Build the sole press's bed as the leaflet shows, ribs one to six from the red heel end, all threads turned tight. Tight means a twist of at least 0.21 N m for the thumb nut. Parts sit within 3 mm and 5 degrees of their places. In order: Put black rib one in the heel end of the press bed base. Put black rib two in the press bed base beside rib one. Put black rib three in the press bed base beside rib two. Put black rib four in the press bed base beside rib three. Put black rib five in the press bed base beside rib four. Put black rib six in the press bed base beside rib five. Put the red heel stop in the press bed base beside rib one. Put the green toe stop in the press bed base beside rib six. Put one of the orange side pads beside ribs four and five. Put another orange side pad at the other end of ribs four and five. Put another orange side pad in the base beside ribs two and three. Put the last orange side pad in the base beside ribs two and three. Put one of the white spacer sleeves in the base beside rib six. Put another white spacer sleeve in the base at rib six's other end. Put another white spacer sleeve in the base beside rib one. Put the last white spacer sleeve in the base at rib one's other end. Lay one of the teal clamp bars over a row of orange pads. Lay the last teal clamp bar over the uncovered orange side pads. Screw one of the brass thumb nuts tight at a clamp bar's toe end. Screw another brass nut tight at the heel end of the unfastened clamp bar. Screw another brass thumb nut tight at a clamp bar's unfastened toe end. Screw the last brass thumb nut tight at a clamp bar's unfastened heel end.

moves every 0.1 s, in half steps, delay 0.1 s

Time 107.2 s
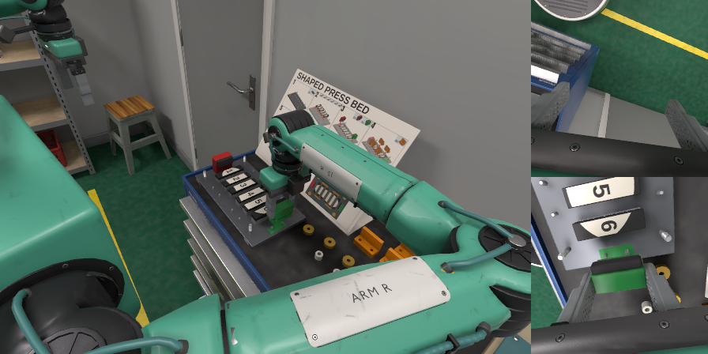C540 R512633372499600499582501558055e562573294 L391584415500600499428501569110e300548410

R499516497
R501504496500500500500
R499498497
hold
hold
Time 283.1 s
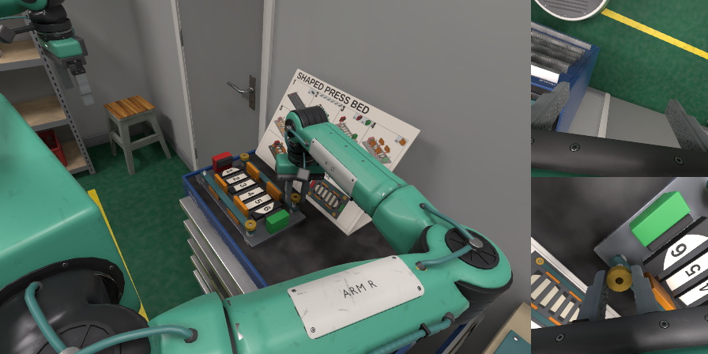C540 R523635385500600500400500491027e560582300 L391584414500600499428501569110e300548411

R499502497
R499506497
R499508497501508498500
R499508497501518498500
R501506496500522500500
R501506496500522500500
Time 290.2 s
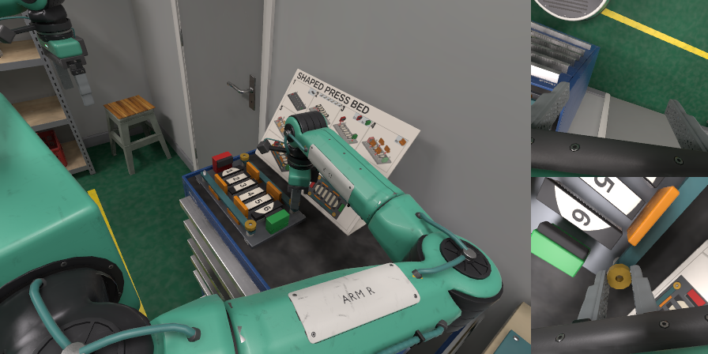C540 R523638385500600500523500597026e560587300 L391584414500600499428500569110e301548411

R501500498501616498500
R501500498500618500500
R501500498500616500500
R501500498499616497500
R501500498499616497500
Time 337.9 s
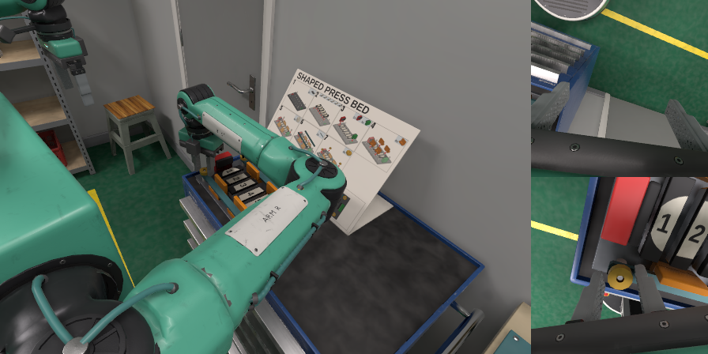C540 R460639414500600500594500465035e523590346 L391584414500600499428501569110e301548411

R499498497500390500500
R499498497500392500500
R499498497499392502500
R499498497499390502500
R499498497502390501500
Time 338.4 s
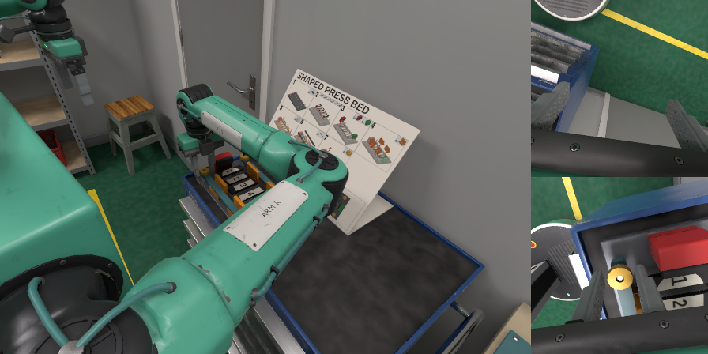C540 R460639414500600500577500564035e524587346 L391584414500600499428501569110e301548411

R501496498502390501500
R502496497500390500500e500498500
R501498496500390500500
R499500497500390500500
R499498497500390500500
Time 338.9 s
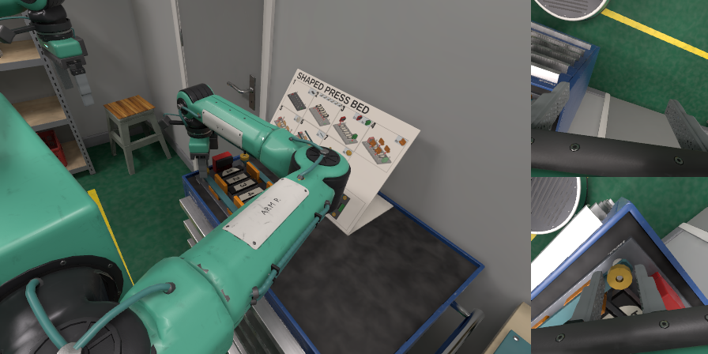C540 R460639414500600500471500596035e524584346 L391584414500600499428501569110e301548411

R499498497499390502500
R499498497499390502500
R501498498500390500500
R499498497500390500500
R501498496500390500500
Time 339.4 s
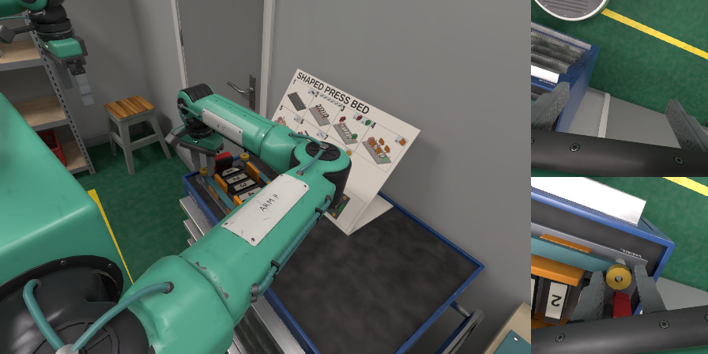C540 R460639414500600500402500522035e524582346 L391584414500600499428501569110e301548411

R501498496500398500500
R499498497500438500500
hold
R499498497502496501500
hold
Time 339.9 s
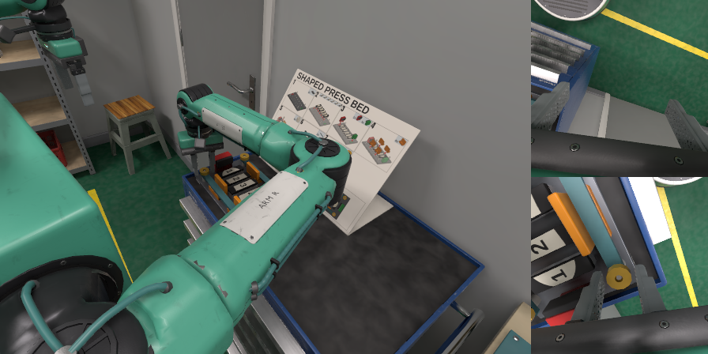C540 R460639414500600500407500463035e524581346 L391584414500600499428501569110e301548411

hold
R499498497500502500482
hold
R499498497
hold
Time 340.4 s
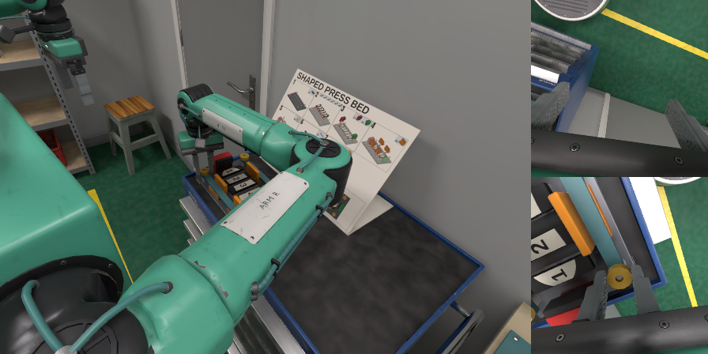C540 R460639414500600500407500463027e524581346 L391584414500600499428500569110e301548411

R499498497500508500500
R499498497500548500500
R499498497500590500500
R499498497500608500500e496510502
R499498497500612500500
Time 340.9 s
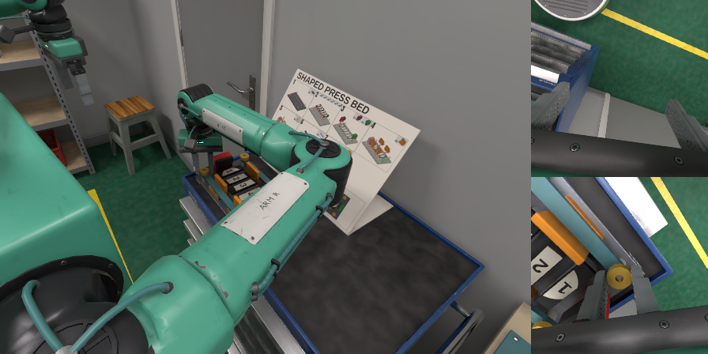C540 R460639414500600500400500499027e524581346 L391584414500600499428500569110e301548411

R499498497500614500500
R499498497500612500500
R498498496498612499500e493514503
R498498496498612499500
R498498496500612500500
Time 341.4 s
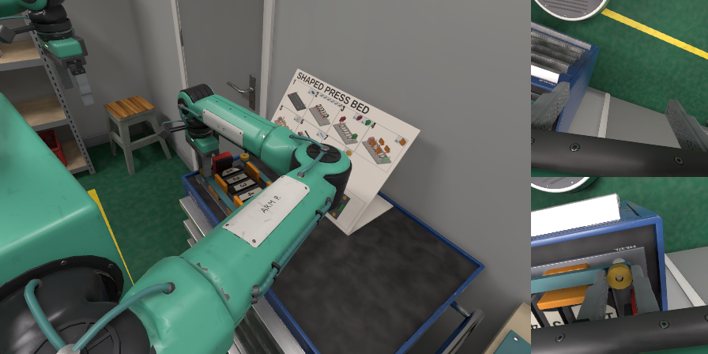C540 R460639414500600500462500592027e524584346 L391584414500600499428500569110e301548411

R498498496500612500500
R498498496500612500500
R499498497500612500500
R499498497500614500500
R498498499500614500500
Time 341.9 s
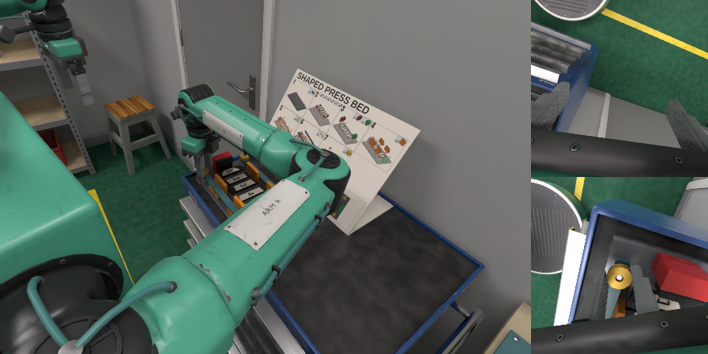C540 R460639414499600500554500584027e524586346 L391584414500600499428500569110e301548411

R498498499500612500500
R498498499501612498500e493516503
R498498499501614498500
R499498497501612498500
R499498497500612500500
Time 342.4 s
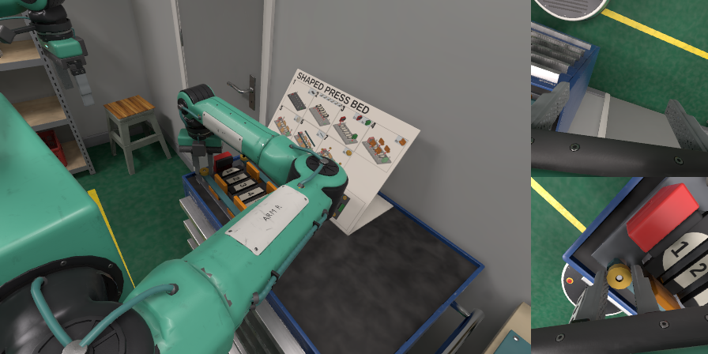C540 R460639414500600500598500480027e524590346 L391584414500600499428500569110e301548411

R499498497500612500500
R499498497501614498500
R499498497499612497500e493520500
R499498497500600500500
R499498497500584500500
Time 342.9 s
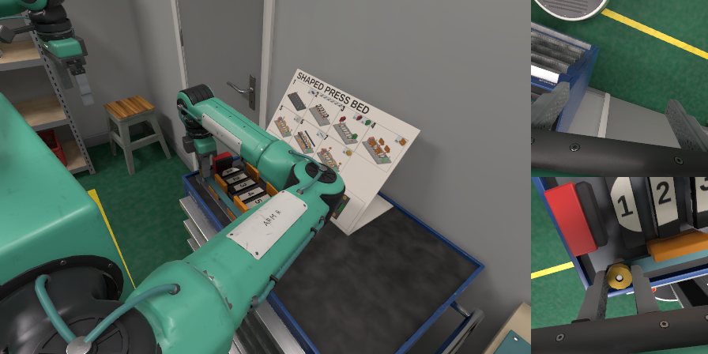C540 R460639414500600501530501405027e523595345 L391584414500600499428501569110e301548411

R499498497500570500500
R499498497500558500500
R501498496500546500500
R502500497500532500500
R501500496500516500500
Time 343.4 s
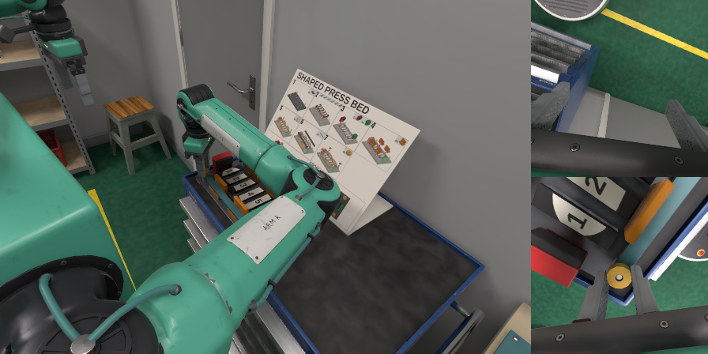C540 R460639414500600501477500403026e522597345 L391584414500600499428501569110e301548411

R501500496500508500500
hold
hold
R501500496500500500510
R501500496500500500509
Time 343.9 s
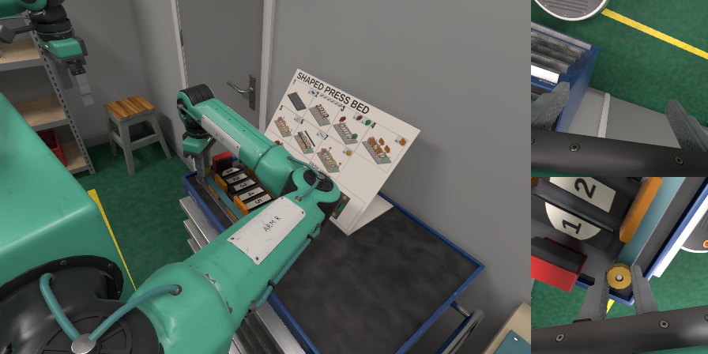C540 R460639414500600501470501405029e522597345 L391584414500600499428501569110e301548411

hold
hold
hold
hold
R499482497
R502464497
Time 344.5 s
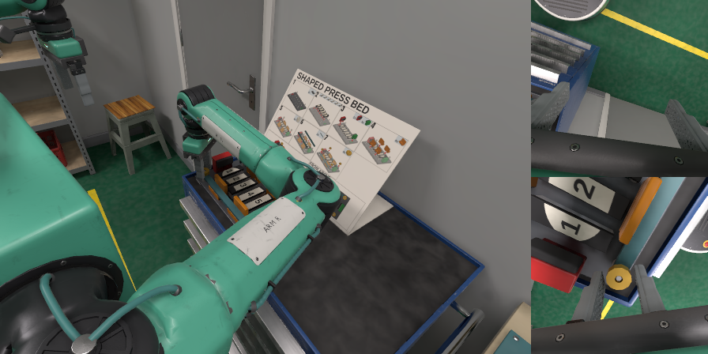C540 R460639414500600500470500405034e522597345 L391584414500600499428501569110e301548411

R506438492500498500500e506458506
R508416484500496500500e519426501
R517406471500490500500e529406493
R527410456500482500500e542402477
R538428439500476500500e555422457
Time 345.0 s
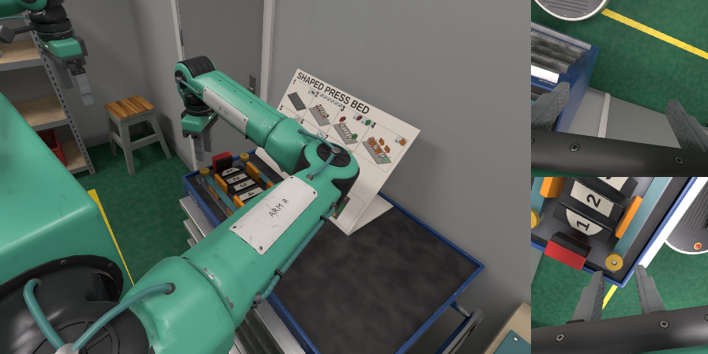C540 R463619410500600500476500403034e527582345 L391584414500600499428501569110e301548411

R548448424500470500500e563434441
R553472413499466502500e564450432
R555488409499466502509
R558494409499464502500
R559500407498462499507
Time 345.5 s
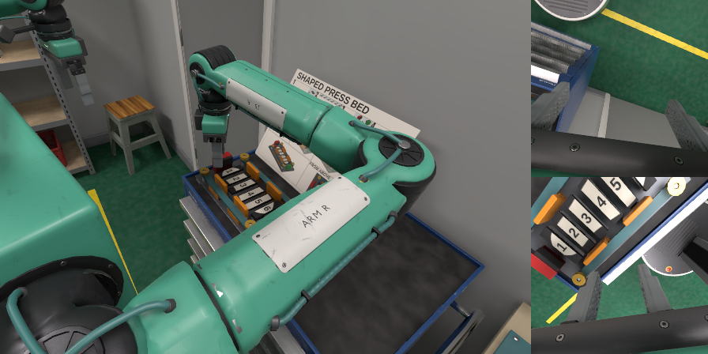C540 R477609388500600501506501400043e544566328 L391584414500600499428501569110e301548411

R556502408498464499500
R556500408499464502506
R557500406499464502500
R559500407498464499506
R559500407498464499500
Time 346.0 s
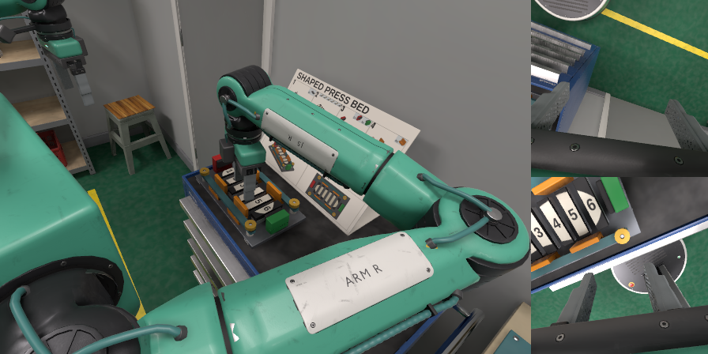C540 R493609363499600501540501408061e559569303 L391584414500600499428501569110e301549411

R556500408499464502506
R552500414499466502500
R547500426498470499513
R533500447498480499500
R519498467500488500500
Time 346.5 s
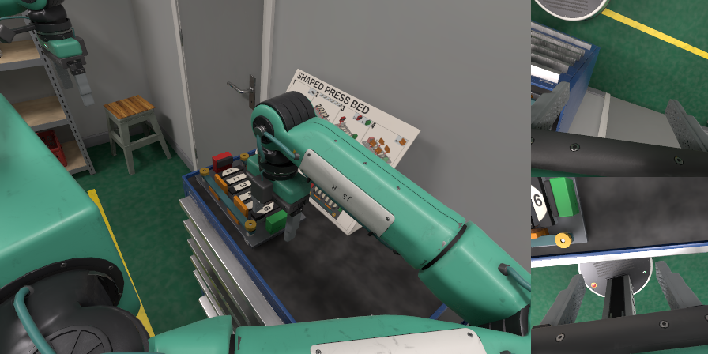C540 R508609340499600500567500426080e567573271 L392584414500600499428500569110e301549411

R508498484
hold
hold
hold
hold
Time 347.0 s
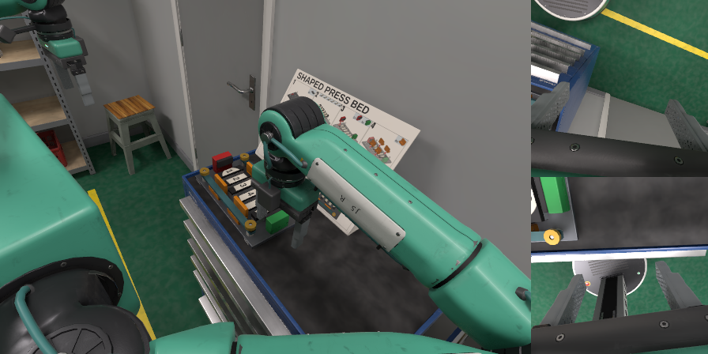C540 R509609338499600500569500427080e567574268 L391584414500600499428500569110e301549411

hold
R498500499
hold
hold
hold
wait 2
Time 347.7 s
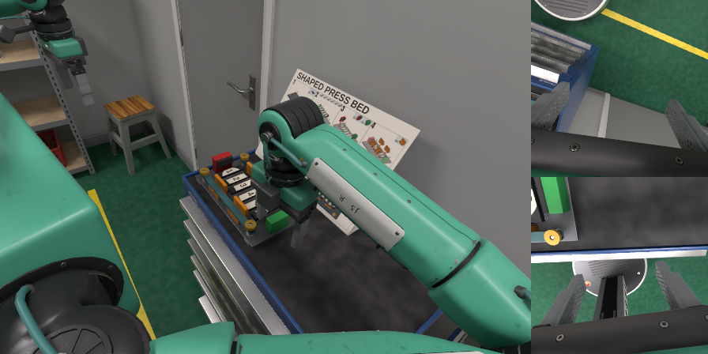C540 R509609338499600500569500427080e567574268 L391584414500600499428500569110e301549411

hold
hold
hold
hold
hold
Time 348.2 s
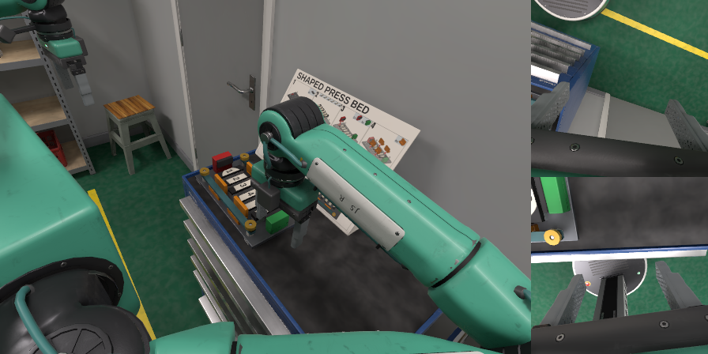C540 R509609338499600500569500427080e567574268 L391584414500600499428500569110e301549411

done
